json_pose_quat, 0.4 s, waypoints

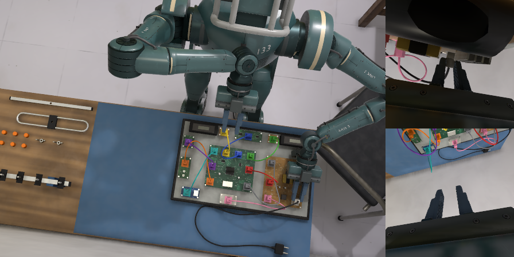R 358 -2 338, 72 0 -69, 1 100 0, 26. L 505 283 53, 88 -1 -47, 1 100 -1, 17. Base. Camera 603 -85 1420, -21 -2 -98, -14 99 1
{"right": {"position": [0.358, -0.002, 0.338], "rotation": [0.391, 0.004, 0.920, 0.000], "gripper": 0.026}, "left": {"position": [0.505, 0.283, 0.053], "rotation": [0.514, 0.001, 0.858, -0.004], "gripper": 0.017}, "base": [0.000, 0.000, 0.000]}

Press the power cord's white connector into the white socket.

{"left": {"position": [0.504, 0.283, 0.054], "gripper": 0.000}}
